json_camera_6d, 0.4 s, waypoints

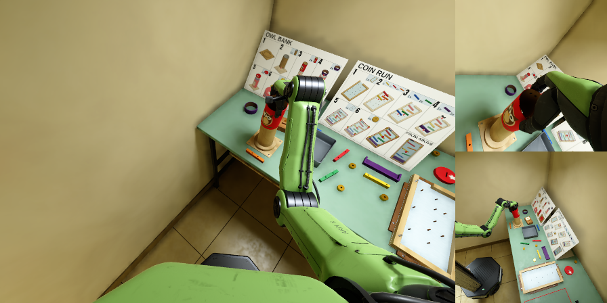R 171 -163 680, 0 40 92, 0 -92 40, 67, tips 15 7 124, 24 89 125, 7 90 125, -10 43 56. Base. Camera 722, 0 -56 -83
{"arm": {"position": [0.171, -0.163, 0.680], "rotation": [-1.000, 0.002, -0.004, -0.004, -0.916, 0.401], "gripper": 0.067, "thumb": [0.015, 0.007, 0.124], "index": [0.024, 0.089, 0.125], "middle": [0.007, 0.090, 0.125], "ring": [-0.010, 0.043, 0.056]}, "base": [0.000, 0.000, 0.000]}

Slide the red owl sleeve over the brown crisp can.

{"arm": {"position": [0.170, -0.179, 0.698], "rotation": [-1.000, 0.027, -0.009, -0.028, -0.830, 0.557], "gripper": 0.052, "thumb": [0.015, 0.024, 0.123], "index": [0.024, 0.079, 0.125], "middle": [0.006, 0.082, 0.124], "ring": [-0.010, 0.043, 0.056]}, "base": [0.000, 0.000, 0.001]}
